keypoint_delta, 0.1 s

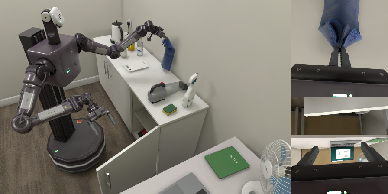R -214 926 819, 56 57 -60, 73 0 68, 110. L 190 728 1670, 71 59 38, -47 0 88, 6. Camera 1802, 2 64 77, 100 -2 0

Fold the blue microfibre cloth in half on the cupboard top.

R500500500500501500500500500 L501488501503498497498498505
